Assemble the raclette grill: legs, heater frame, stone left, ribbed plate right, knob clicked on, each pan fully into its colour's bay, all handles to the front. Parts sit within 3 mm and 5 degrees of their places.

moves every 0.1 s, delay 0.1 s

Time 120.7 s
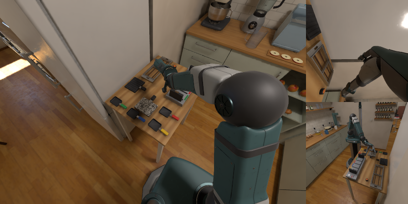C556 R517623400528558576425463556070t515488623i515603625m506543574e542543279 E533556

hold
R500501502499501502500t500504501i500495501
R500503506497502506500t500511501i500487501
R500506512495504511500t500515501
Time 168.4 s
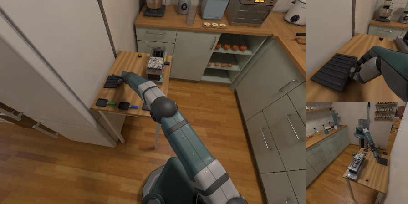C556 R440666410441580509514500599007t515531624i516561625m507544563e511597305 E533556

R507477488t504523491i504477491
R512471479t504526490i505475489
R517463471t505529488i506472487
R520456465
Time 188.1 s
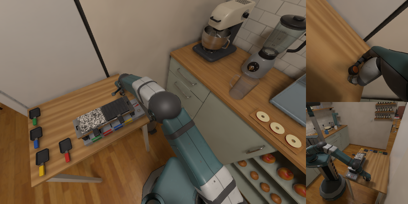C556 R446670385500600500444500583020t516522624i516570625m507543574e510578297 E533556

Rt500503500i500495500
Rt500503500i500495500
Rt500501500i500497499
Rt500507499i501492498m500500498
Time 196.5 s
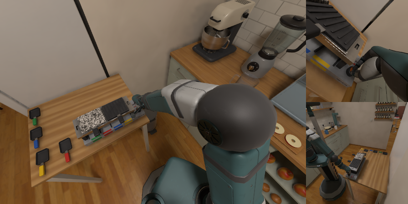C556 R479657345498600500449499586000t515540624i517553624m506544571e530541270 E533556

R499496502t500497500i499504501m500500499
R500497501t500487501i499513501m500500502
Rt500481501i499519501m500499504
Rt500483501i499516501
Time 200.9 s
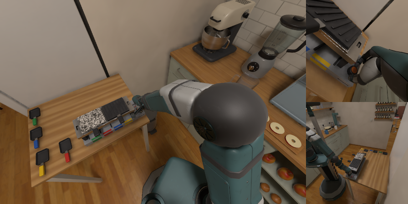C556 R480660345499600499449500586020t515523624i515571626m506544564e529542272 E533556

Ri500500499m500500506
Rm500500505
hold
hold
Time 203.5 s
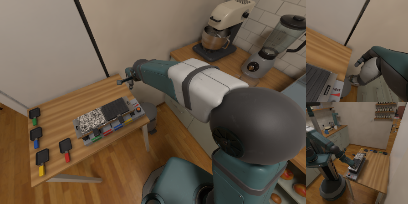C556 R470623361480598500469493595019t515523624i515570626m506544574e533538265 E533556

R500499498 B467501458
B459502449
R501500500 B453503440
B447503433
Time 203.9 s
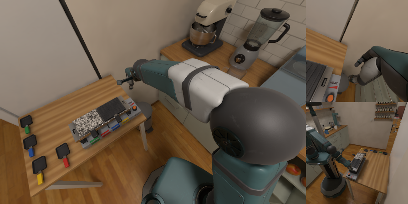C556 R470623361481598500469493595019t515523624i515570626m506544574e533538265 E533556

B442504429
B439504425
B438504424
R501500501 B439504424
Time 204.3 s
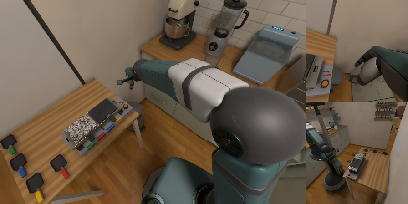C556 R470623362481598501469493595019t515523624i515570626m506544574e533538266 E533556

R501500500500501500500 B441504425
R501500501 B445504430
R500500501500500500500 B450503438
B456503447
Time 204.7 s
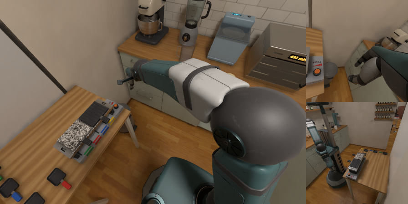C556 R470623362480598501470493595019t515523624i515570626m506544574e533538266 E533556

R500500500 B463502456
R500500500 B473502467
B483501479
R500501501 B492501490
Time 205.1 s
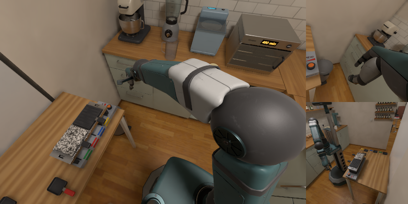C556 R470623362480598501470493595019t515523624i515570626m506544574e534538266 E533556

B496501498
R500500500 B494501499
B488501498
B483501499
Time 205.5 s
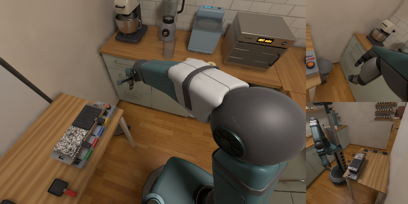C556 R470623361480598500470494595019t515523624i515570626m506544574e533538265 E533556

B477501501
B472501502
B467501503
B462500503
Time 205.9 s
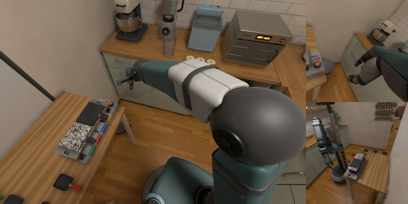C556 R470623361480598500470494595019t515523624i515570626m506544574e533538265 E533556

B457500503
B453500502
B450500501
B445500501
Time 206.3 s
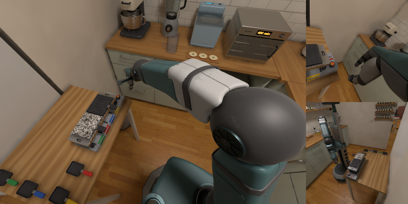C556 R470623361480598500470493595019t515523624i515570626m506544574e533538266 E533556

B442500501
B438500501
B435500501
B432499500
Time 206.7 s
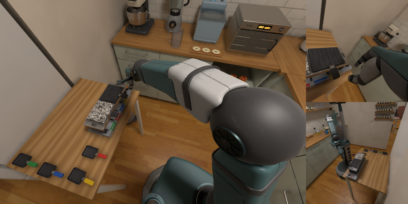C556 R470623361480598500470493595019t515523624i515570626m506544574e533538266 E533556

B431499499
B429500498
B427500497
B426500498
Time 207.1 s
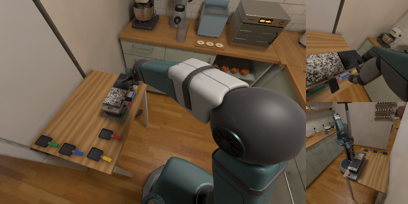C556 R470623361480598500470493595019t515523624i515570626m506544574e533538266 E533556

B426499498
B425500497
B425500495
B426500496
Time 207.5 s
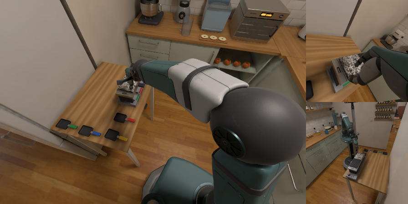C556 R470623361480598500470493595019t515523624i515570626m506544574e533538265 E533556

B426500497
B428500496
B430500496
B432500497
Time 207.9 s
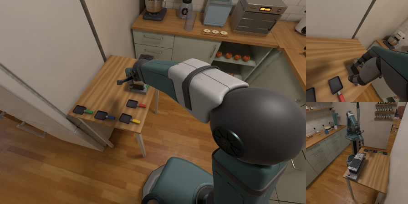C556 R470623361480598501470493595019t515523624i515570626m506544574e534538266 E533556

B434500497
B436500497
B440500497
B444500497
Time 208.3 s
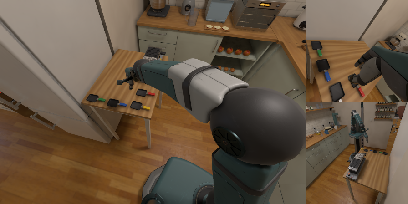C556 R470623361480598501470493595019t515523624i515570626m506544574e533538266 E533556

B447500497
B451500498
B455500498
B460500498
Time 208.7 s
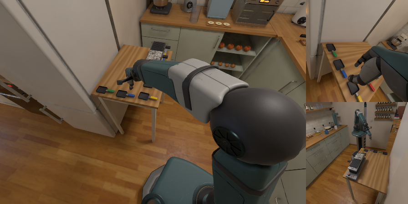C556 R470623361480598501470493595019t515523624i515570626m506544574e534538266 E533556

B465500498
B470500499
B475500499
B480500499
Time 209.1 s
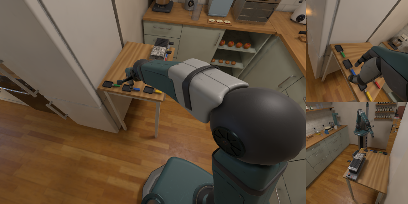C556 R470623361480598501470493595019t515523624i515570626m506544574e533538266 E533556

B485500499
B490500500
hold
hold
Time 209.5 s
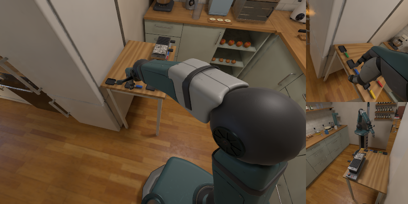C556 R470623361480598501470493595019t515523624i515570626m506544574e534538266 E533556

hold
R498502503500501501500
R495505507500503503500
R491510514500505505500
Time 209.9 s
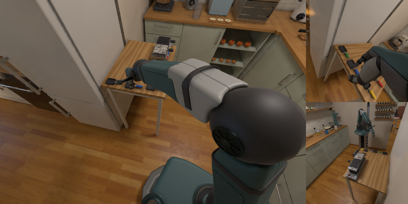C556 R470623362480598501470493595019t515523624i515570626m506544574e533538266 E533556

R488515521500507508500
R483520528499510510500
R480524534499512513500
R478526537499512514500
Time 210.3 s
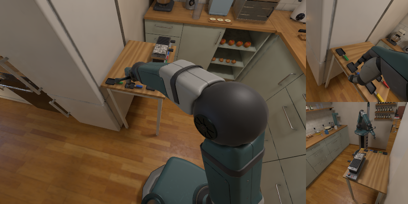C556 R464629371470595502481492598019t515523624i515570626m506544574e529543274 E533556

R478526537499512515500
R478527537499512515500
R478527537499512515500
R478527538499511516500
